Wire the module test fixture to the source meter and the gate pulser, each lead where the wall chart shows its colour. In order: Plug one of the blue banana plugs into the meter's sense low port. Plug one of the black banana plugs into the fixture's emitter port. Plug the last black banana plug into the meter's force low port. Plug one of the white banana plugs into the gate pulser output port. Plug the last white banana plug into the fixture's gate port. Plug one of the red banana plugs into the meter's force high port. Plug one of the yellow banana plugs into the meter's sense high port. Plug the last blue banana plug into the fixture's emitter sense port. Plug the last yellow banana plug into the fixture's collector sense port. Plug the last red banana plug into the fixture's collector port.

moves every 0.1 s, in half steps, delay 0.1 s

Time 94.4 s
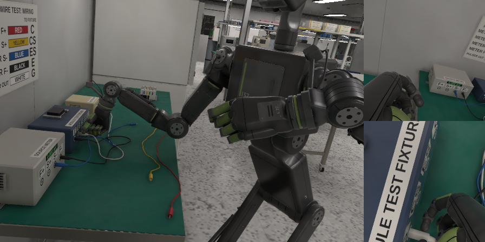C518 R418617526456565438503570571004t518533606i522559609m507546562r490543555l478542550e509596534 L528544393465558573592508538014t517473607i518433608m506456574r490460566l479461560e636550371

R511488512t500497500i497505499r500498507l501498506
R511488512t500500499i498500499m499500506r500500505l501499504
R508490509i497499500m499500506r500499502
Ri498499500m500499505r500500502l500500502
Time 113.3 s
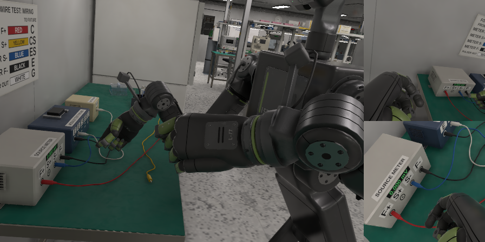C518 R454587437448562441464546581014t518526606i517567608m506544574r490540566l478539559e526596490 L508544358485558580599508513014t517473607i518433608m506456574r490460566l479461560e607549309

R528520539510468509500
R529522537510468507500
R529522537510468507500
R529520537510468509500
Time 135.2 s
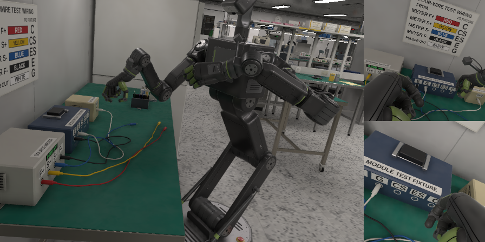C518 R441589558511598482401513508014t518526606i517568608m507544574r490540566l478539560e485581623 L516544509465558573592508538014t517473607i518433608m506456574r490460566l479461560e625550488

R512516501512464493500e462472531 L501498502
R512516501512466493500e472478523
R512516503512466493500
R513516506512466493500
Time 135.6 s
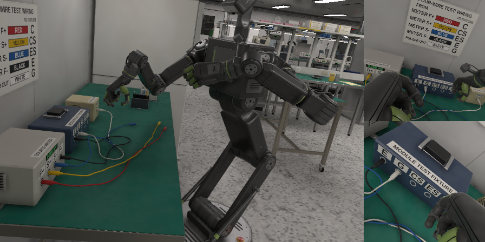C518 R444593558519598496403518484014t518526606i517568608m507544574r490540566l478539560e477576629 L516544509465558573592508538014t517473607i518433608m506456574r490460566l479461560e625549488

R512516508510466493500
R512516510511466491500
R511516512511464491500
R511514514511464491500
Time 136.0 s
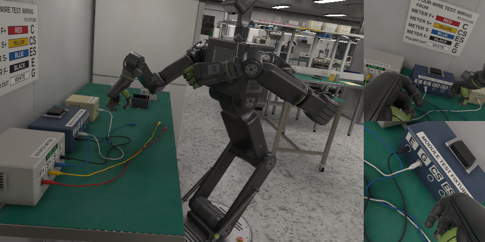C518 R447597560524596511412527462014t518526606i517568608m507544574r490540566l478539560e476575631 L516544509465558573592508538014t517473607i518433608m506456574r490460566l479461560e625549488

R512512516509466490500
R511510518509466490500
R511510520509466490500
R508510521507466490500
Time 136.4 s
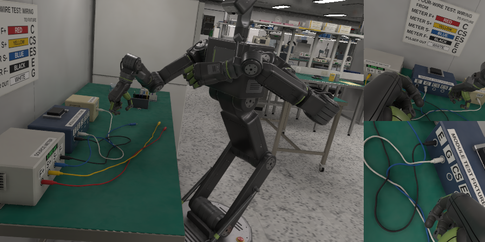C518 R449600564527593526427537442014t518526606i517568608m507544574r490540566l478539560e475574632 L516544509465558573592508538014t517473607i518433608m506456574r490460566l479461560e625549488

R508508523508466488500
R507506525508466488500
R509504526506466487500
R509504528504466487500
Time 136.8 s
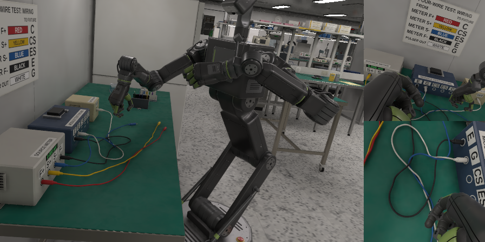C518 R451602569526588539448547429014t518526606i517568608m507544574r490540566l478539560e473573634 L516544509465558573592508538014t517473607i518433608m506456574r490460566l479461560e625549488

R508504529503466484500e483482522
R506502531501466484500e478476525
R505500533501466484500e480474525
R507500533499468483500e483478524
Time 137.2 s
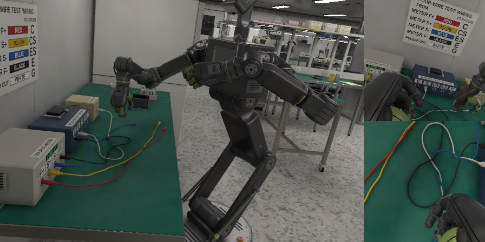C518 R453603575525584548474554420014t518526606i517568608m507544574r490540566l478539560e470570639 L516544509465558573592508538014t517473607i518433608m506456574r490460566l479461560e625549488

R505498535497468480500e484478527
R504498537495468480500e487482523
R501498538493470479500e491486524
R501498538492470479500e490484526
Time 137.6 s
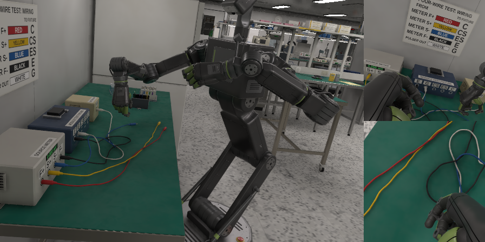C518 R454603582524581553503554416014t518526606i517568608m507544574r490540566l478539560e467565644 L516544509465558573592508538014t517473607i518433608m506456574r490460566l479461560e625549488

R501498540487472480500e494490527
R499500539485474479500e499498525
R497502539481476478500
R495506540479476479500e500500527
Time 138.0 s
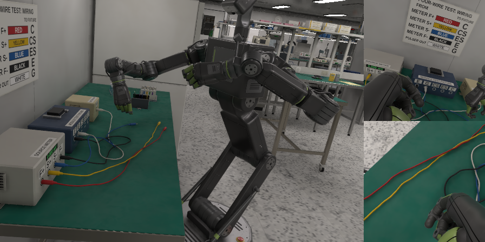C518 R454603590526582551529544415014t518526606i517568608m507544574r490540566l478539560e465563650 L516544509465558573592508538014t517473607i518433608m506456574r490460566l479461560e625549488

R495510540476478481500e499494531
R493514540475482480500e502500530
R491520537472486481500
R490526535472488483500
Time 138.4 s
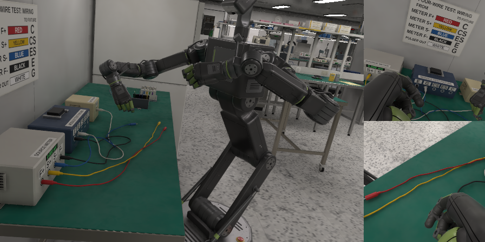C518 R453606598531586541548523416014t518526606i517568608m507544574r490540566l478539560e466563657 L516544509465558573592508538014t517473607i518433608m506456574r490460566l479461560e625549488

R489532530475490486500
R493536525480492490500
R496538513489494495500
R499536504
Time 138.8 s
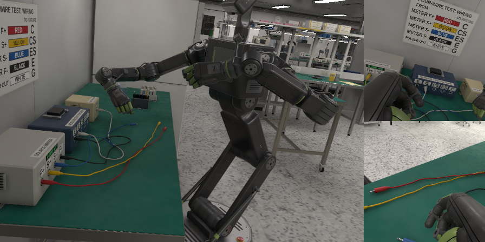C518 R451613604538588527556501417014t518526606i517568608m507544574r490540566l478539560e468567660 L516544509465558573592508538014t517473607i518433608m506456574r490460566l479461560e625550488

R502522501
hold
hold
hold
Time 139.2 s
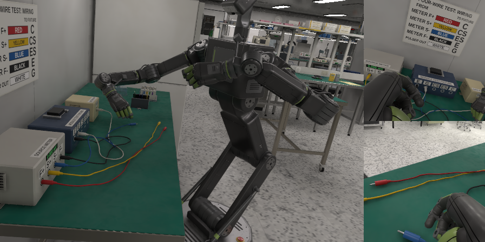C518 R450618604539588527557500418014t518526606i517568608m507544574r490540566l478539560e469568659 L516544509465558573592508538014t517473607i518433608m506456574r490460566l479461560e625550488

R510512503500504500500t500502499i500498499
R520526502500506500500t500506498i501494497m500500498r500500499l501500498
R520530502t500502499i500498499m499500500r501500500l501500500
R514526502499504502500t500506498i501494498m500500498r500500498l500500498
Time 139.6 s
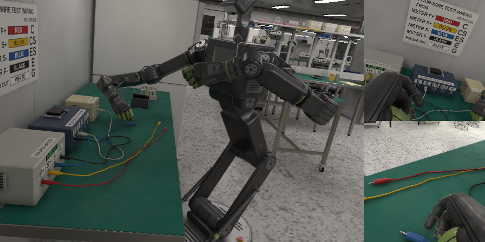C518 R453622604539588526555500417009t518529605i518564606m507544573r490540565l479539559e470570661 L516544509465558573592508538014t517473607i518433608m506456574r490460566l479461560e625550488

R508524502t500499501i500500501m500500501r500500501l500500501
R501518502t500504499i500495499m500500499r500500499l500500499
R502510501t500498501i500500501m500500502r500500501l500500501
Rt500504499i500496499m500500499r500500499l500501499
